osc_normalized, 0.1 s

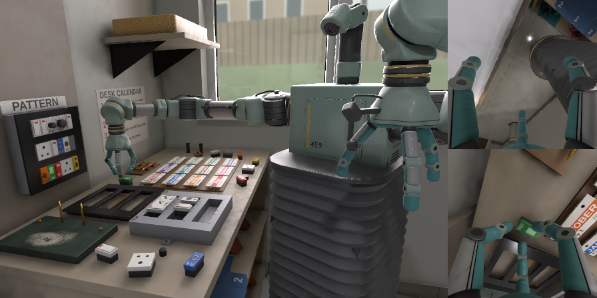R 395 -686 54, 0 0 -100, -46 89 0, 39, tips 0 -28 147, 24 14 147, -24 13 147. L 360 220 228, 0 0 -100, 0 -100 0, 142, tips 0 82 147, 71 -41 147, -71 -41 147. Base. Camera 860 338 398, -68 -69 -24, -70 71 -3

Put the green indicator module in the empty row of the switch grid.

[0.001, 0.000, -0.035, 0.000, 0.000, 0.000, 0.44, 0.000, 0.000, 0.000, 0.000, 0.000, 0.000, 0.000, 0.000, 0.000, 0.000, 0.000, 0.000, 0.000, 0.000, 0.000, -1.00, 0.000, 0.000, 0.000, 0.000, 0.000, 0.000, 0.000, 0.000, 0.000, 0.000, 0.000, 0.000]
